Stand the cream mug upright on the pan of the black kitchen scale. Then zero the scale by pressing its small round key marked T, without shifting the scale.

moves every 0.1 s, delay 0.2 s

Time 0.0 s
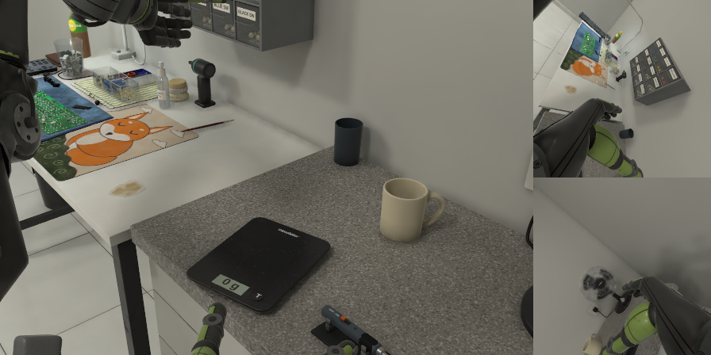C529 R504591337542506591591503458096t515488623i521606624m504606625r487607622l472604602e420645273 L477551468583520552555459427096t515512623i521394624m504394625r487393622l472396602e405522477

hold
L506504500500502502500
L516510501501505505500
L526517503502509509500
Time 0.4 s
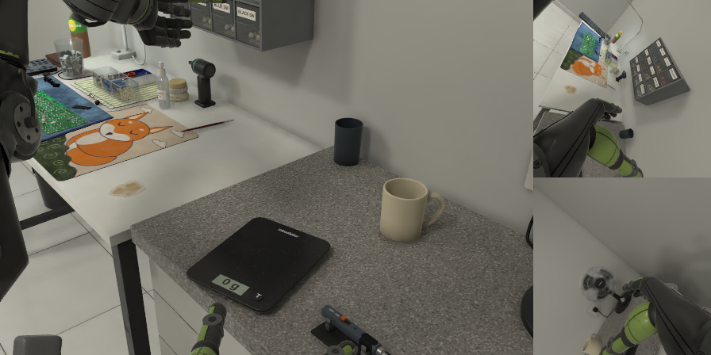C529 R504591337542506591591503458096t515488623i521606624m504606625r487607622l472604602e420645274 L477552468583520551555460427096t515512623i521394624m504394625r487393622l472396602e405522478

R501499499 L533522504503512512500
L537525504503513513500
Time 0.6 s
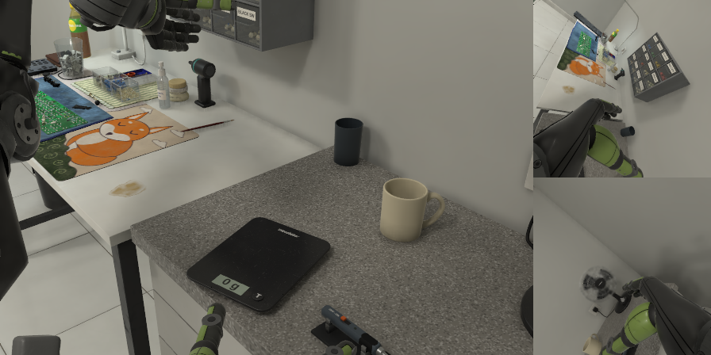C529 R504591337542506591591503458096t515488623i521606624m504606625r487607622l472604602e420645274 L483556469585525546553464423096t515512623i521394624m504394625r487393622l472396602e409523479

L538526503503513513500
L538525503503513513500
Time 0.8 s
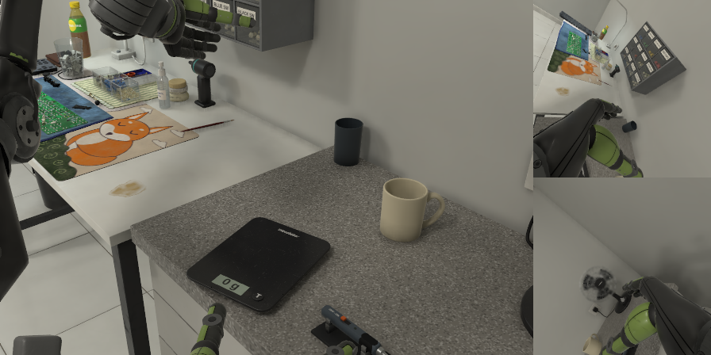C529 R504591336542506591591503458096t515488623i521606624m504606625r487607622l472604602e420645273 L491561470586533539548471417096t515512623i521394624m504394625r487393622l472396602e414525481

L538525503503514513500
L538525503503514513500
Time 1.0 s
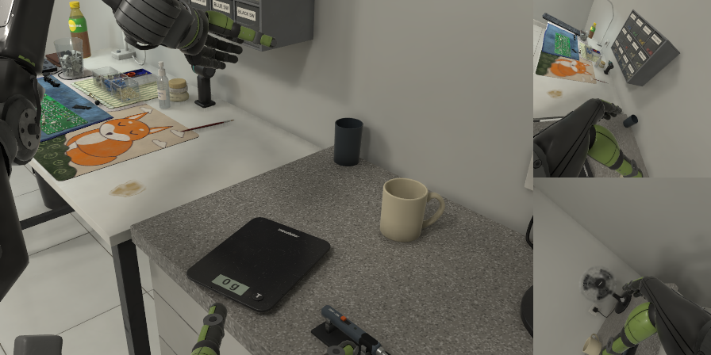C529 R504591336542506591591503458096t515488623i521606624m504606625r487607622l472604602e420645273 L500567470586540531542478412096t515512623i521394624m504394625r487393622l472396602e419527482

L538525503503513513500
L538525504503513513500
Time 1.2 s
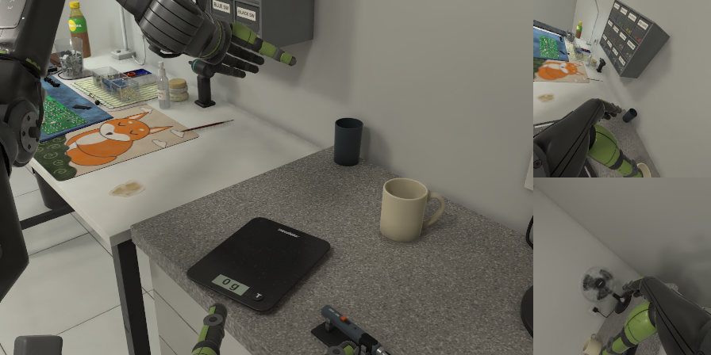C529 R504591336542506591591503458096t515488623i521606624m504606625r487607622l472604602e420645273 L508573471584548523535483408096t515512623i521394624m504394625r487393622l472396602e424528482

L538525503503513513500
L539525503503514513500
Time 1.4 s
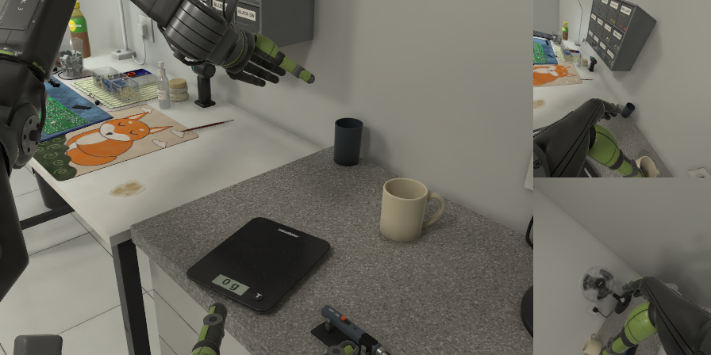C529 R504591336542506591591503458096t515488623i521606624m504606625r487607622l472604602e420645273 L517579471581556516527489404096t515512623i521394624m504394625r487393622l472396602e429530482

L539525503503514513500
L538525503503513513500
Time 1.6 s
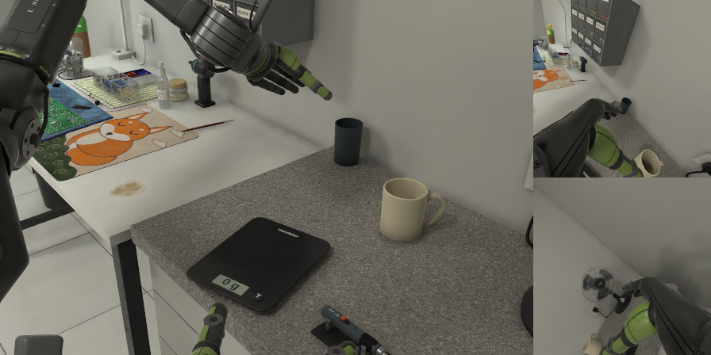C529 R504591336542506591591503458096t515488623i521606624m504606625r487607622l472604602e420645273 L525585472576564510518493402096t515512623i521394624m504394625r487393622l472396602e435531481

L538525503503513513500
L537526503503514512500
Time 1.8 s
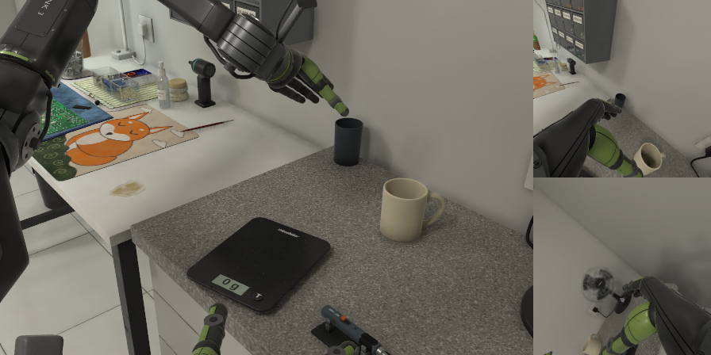C529 R504591336542506591591503458096t515488623i521606624m504606625r487607622l472604602e420645273 L534592473570571504509496401096t515512623i521394624m504394625r487393622l472396602e441533480

R499499500 L537528502502514512500e530517493
L536529502503513513500e531525496
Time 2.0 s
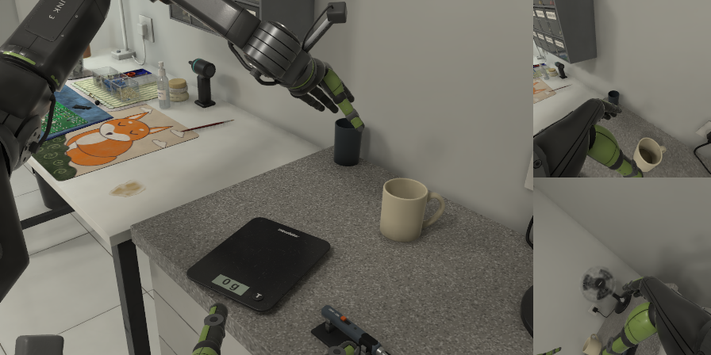C529 R504591336542506591591503458096t515488623i521606624m504606625r487607622l472604602e420645273 L542598473563578499499499400096t515512623i521394624m504394625r487393622l472396602e447535478

L535530503503513513500e531525493
L533531503503513512500e530522488
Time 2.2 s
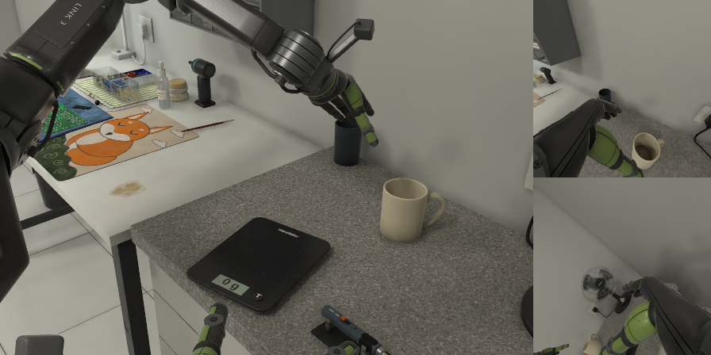C529 R504591337542506591591503458096t515488623i521606624m504606625r487607622l472604602e420645273 L550605474554584494489500401096t515512623i521394624m504394625r487393622l472396602e454541477

L532532501503513512500
L526529500502510510500
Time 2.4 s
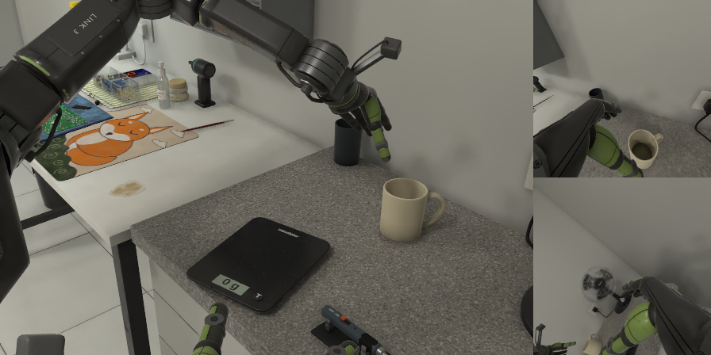C529 R504591337542506591591503458096t515488623i521606624m504606625r487607622l472604602e420645273 L557612475545589491480501402096t515512623i521394624m504394625r487393622l472396602e461545474

L519522500501506505500
L511513500
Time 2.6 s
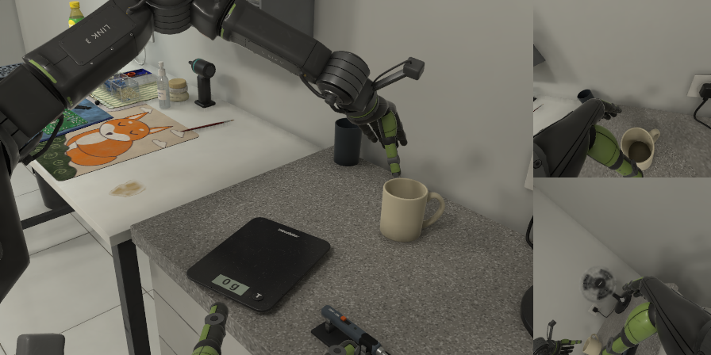C529 R504591337542506591591503458096t515488623i521606624m504606625r487607622l472604602e420645274 L563619475537592489472500404096t515512623i521394624m504394625r487393622l472396602e467550470

hold
hold
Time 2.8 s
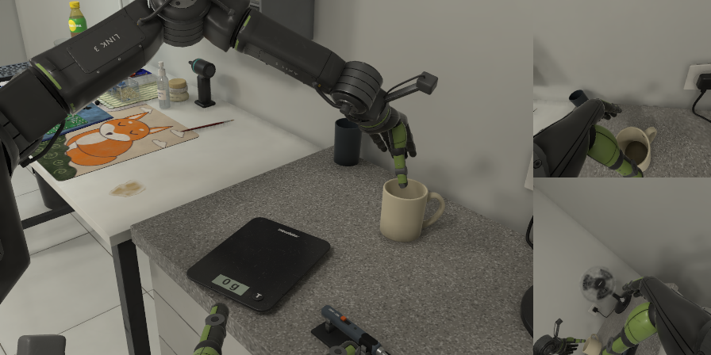C529 R504591337542506591591503458096t515488623i521606624m504606625r487607622l472604602e420645273 L566623475535593489470500405096t515512623i521394624m504394625r487393622l472396602e470553469

L499498499
L499499499500500500500
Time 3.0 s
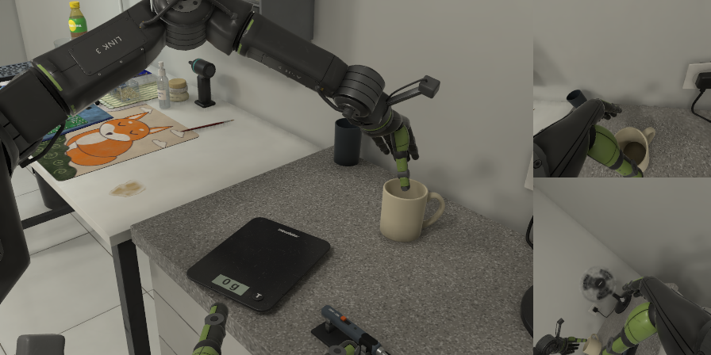C529 R504591337542506591591503458096t515488623i521606624m504606625r487607622l472604602e420645273 L566623475535593489470500405096t515512623i521394624m504394625r487393622l472396602e470553469

L499504497
L499513494
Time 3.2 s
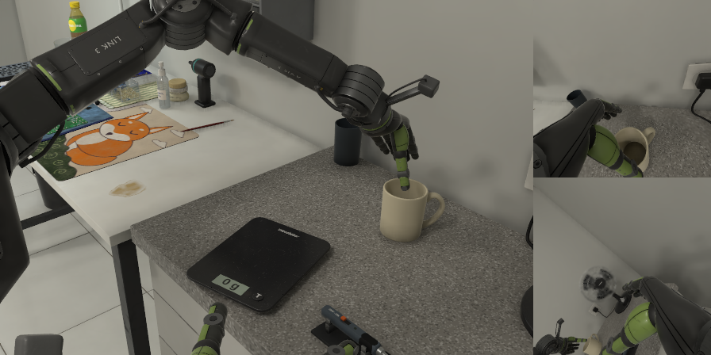C529 R504591337542506591591503458096t515488623i521606624m504606625r487607622l472604602e420645273 L566623475535593489470500405096t515512623i521394624m504394625r487393622l472396602e470553468

L499520494
L499524496
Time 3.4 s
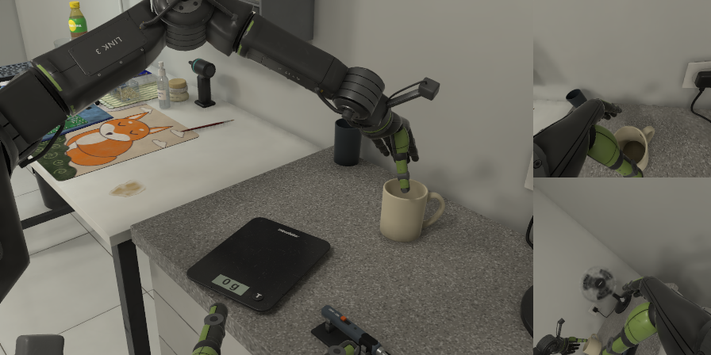C529 R504591337542506591591503458096t515488623i521606624m504606625r487607622l472604602e420645273 L566626474535593489470500405096t515512623i521394624m504394625r487393622l472396602e471554468

L499523498
L499519499
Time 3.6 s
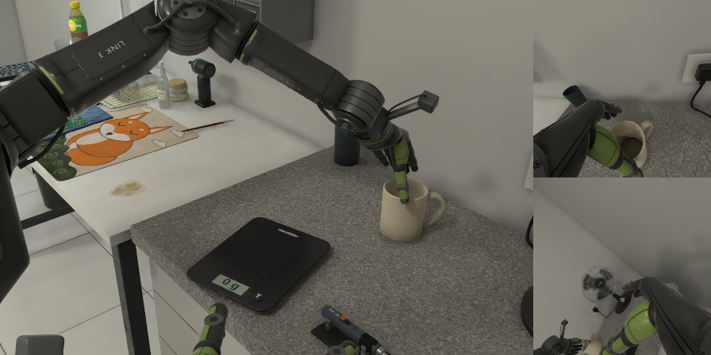C529 R504591337542506591591503458096t515488623i521606624m504606625r487607622l472604602e420645273 L566632473535593489470500405096t515512623i521394624m504394625r487393622l472396602e472557467

L499512500
hold
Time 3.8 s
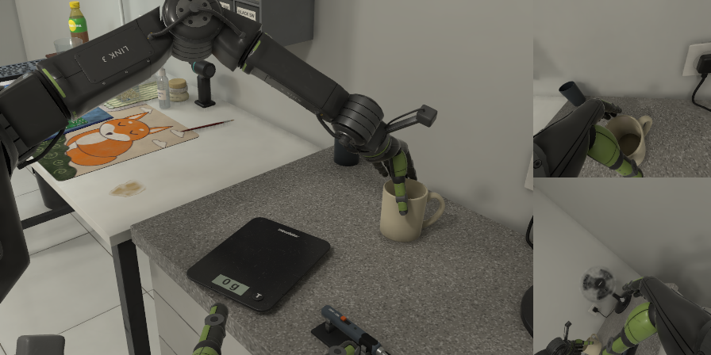C529 R504591337542506591591503458096t515488623i521606624m504606625r487607622l472604602e420645273 L566636473535593489470500405096t515512623i521394624m504394625r487393622l472396602e474559466

hold
Lt500499500i500501500m500501500r500501500l500501500
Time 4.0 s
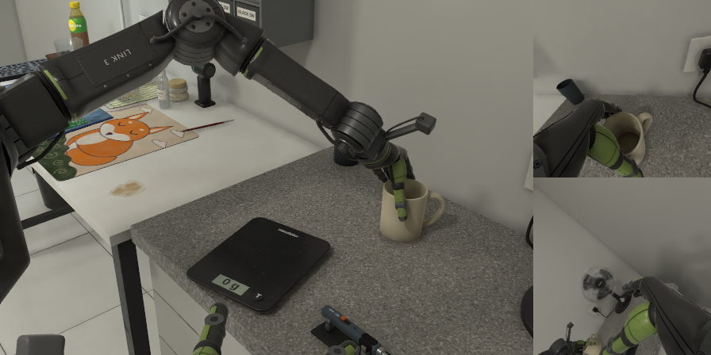C529 R504591337542506591591503458096t515488623i521606624m504606625r487607622l472604602e420645273 L566638473535593489470500405096t515512623i521394624m504394625r487393622l472396602e474559466

Lt500489501i500512501m500512500r500512500l500509505
Lt500488501i500514501r500512500l500508504
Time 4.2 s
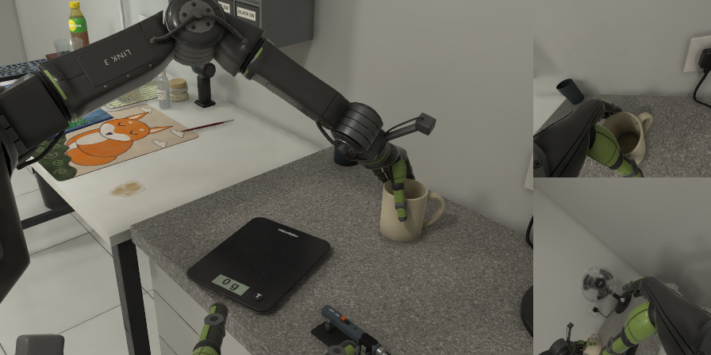C529 R504591337542506591591503458096t515488623i521606624m504606625r487607622l472604602e420645273 L566638473535593489470500405096t515512623i521395624m504394625r487393622l472396602e474559466

Lt500486501i500513500m500512500r500512500
Lt500498500i500501500m500501500r500507500l501506502
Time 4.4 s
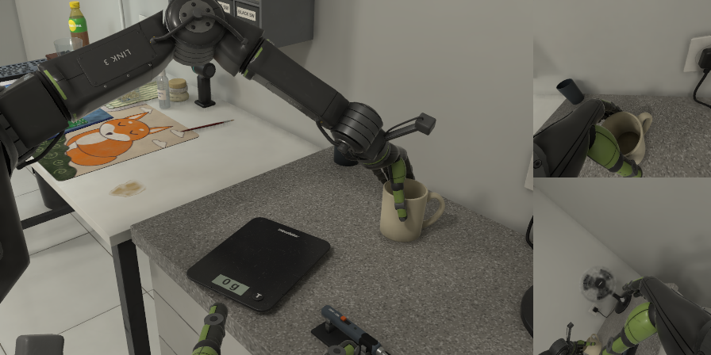C529 R504591337542506591591503458096t515488623i521606624m504606625r487607622l472604602e420645273 L566638473535593489470500405083t515503624i521406625m504403625r488403622l472402606e474559466

Lt500492501i500502501m500502500r500506500l500504502
Lt500483501i500507501m500503500
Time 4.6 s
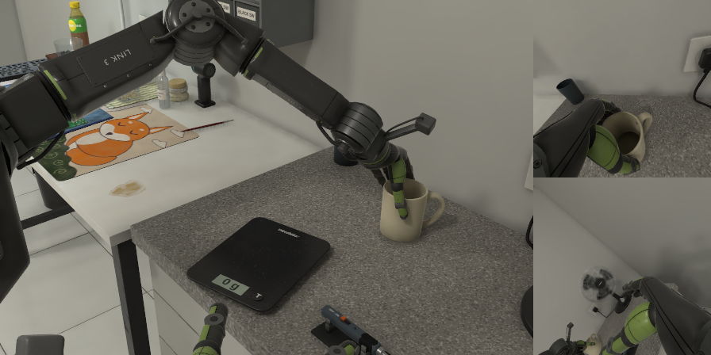C529 R504591337542506591591503458096t515488623i521606624m504606625r487607622l472604602e420645273 L566638473535593489470500405076t515499624i521409625m504407625r488408622l473408608e474559466

Lt501475499i500512500m500507500
Li499512500
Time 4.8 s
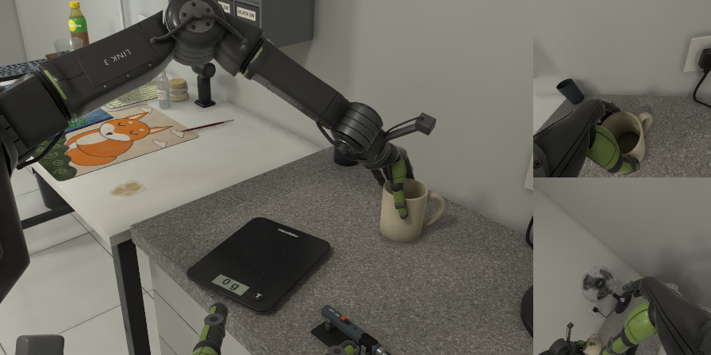C529 R504591337542506591591503458096t515488623i521606624m504606625r487607622l472604602e420645273 L566638473535593489470500405074t515497625i521409626m504407625r488411622l473410609e474559466

L499495500i499513500m500507500r500502500l500501500
L499488500
L497479499r500503500
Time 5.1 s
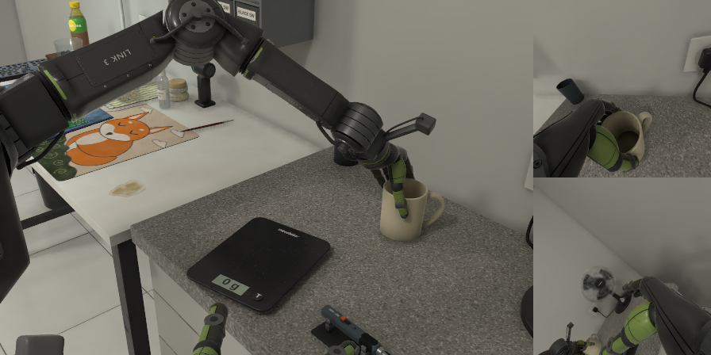C529 R504591337542506591591503458096t515488623i521606624m504606625r487607622l472604602e420645273 L566638473535593489470500405071t515495625i521409625m504407625r488411622l472410609e474559466

L494474497r500503500e492489506
L492475496
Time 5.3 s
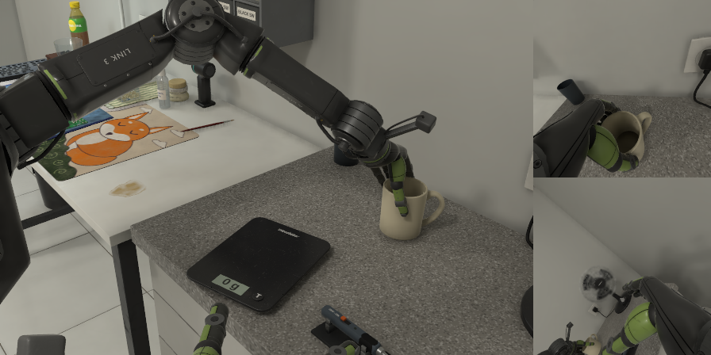C529 R504591337542506591591503458096t515488623i521606624m504606625r487607622l472604602e420645273 L566635473535593489470500405071t515495625i521409625m504408625r487412622l473411609e473557467

L491481496
L493489497
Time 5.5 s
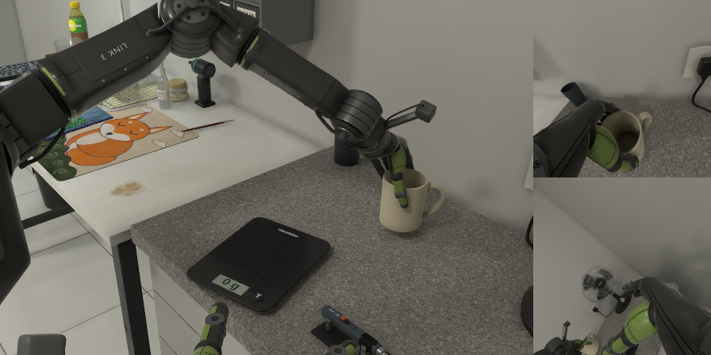C529 R504591337542506591591503458096t515488623i521606624m504606625r487607622l472604602e420645273 L565630472535593489470500405071t515495625i521409625m504408625r487412622l473411609e470554468

L497495499
hold
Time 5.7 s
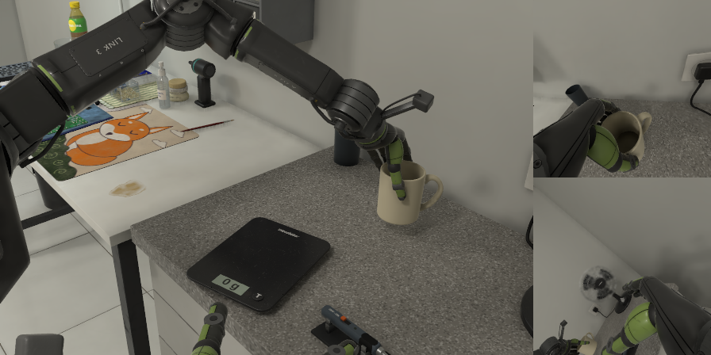C529 R504591337542506591591503458096t515488623i521606624m504606625r487607622l472604602e420645273 L563627472535593489470500405071t515495625i521409625m504408625r487412622l473411609e469553469

hold
hold
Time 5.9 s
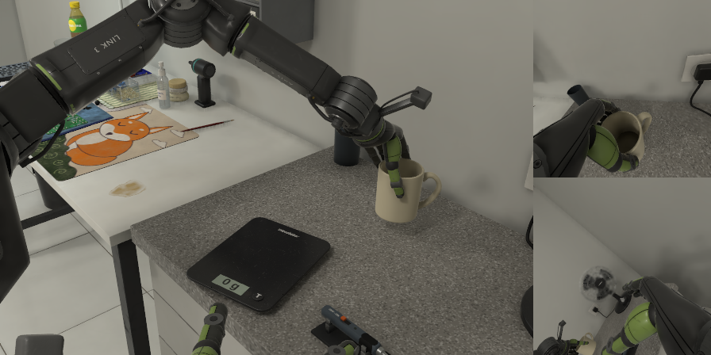C529 R504591337542506591591503458096t515488623i521606624m504606625r487607622l472604602e420645273 L563626472535593489470500405071t515495625i521409625m504408625r487412622l473411609e469553469

hold
L498496499
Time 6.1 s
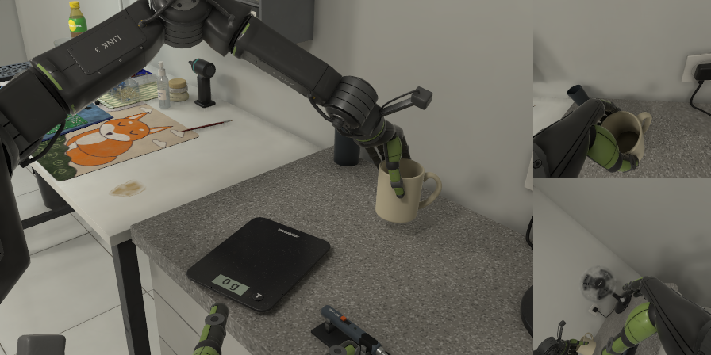C529 R504591337542506591591503458096t515488623i521606624m504606625r487607622l472604602e420645273 L563627472535593489470500405071t515495625i521409625m504408625r487412622l473411609e469553469

L498495498
hold
L498497499
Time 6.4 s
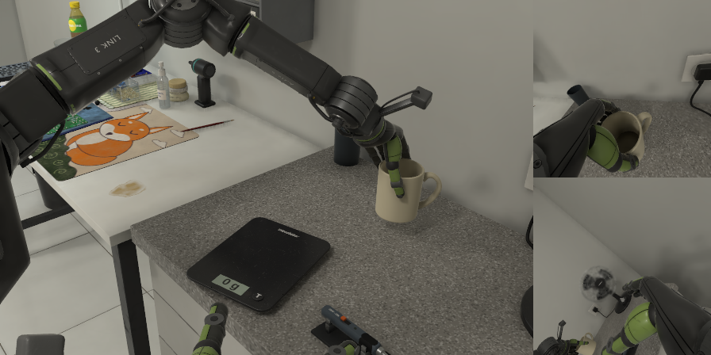C529 R504591337542506591591503458096t515488623i521606624m504606625r487607622l472604602e420645273 L563626472535593489470500405071t515495625i521409625m504408625r487412622l473411609e469552469

hold
hold
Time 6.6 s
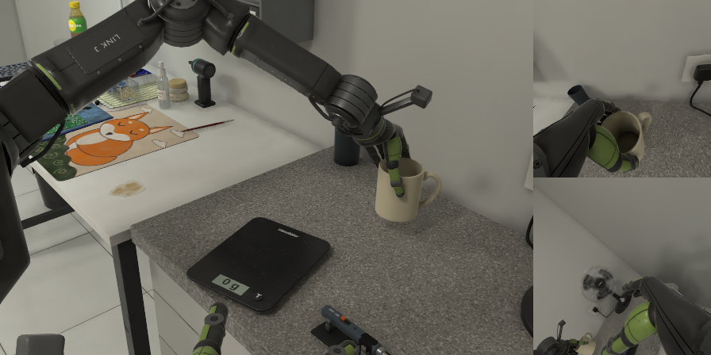C529 R504591337542506591591503458096t515488623i521606624m504606625r487607622l472604602e420645273 L562626472535593489470500405071t515495625i521409625m504408625r487412622l473411609e469552469

L489495496500503500500
L478492492500507500500
L467490488500510500500
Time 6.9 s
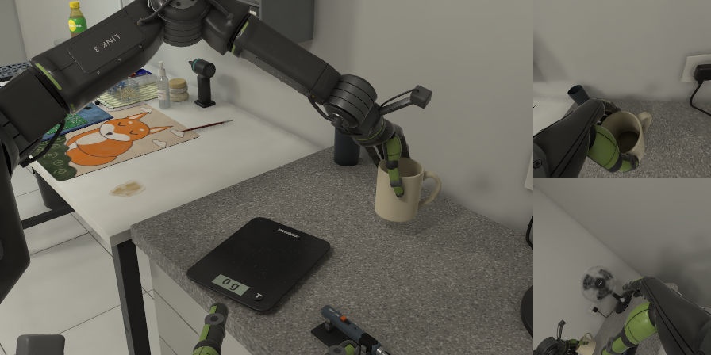C529 R504591337542506591591503458096t515488623i521606624m504606625r487607622l472604602e420645273 L562626471535593489469500405071t515495625i521409625m504408625r487412622l473411609e467551470

R498499501499500500500 L459491484500513500500
R498500509495498498500 L454494483500514500500t500478498e464494529
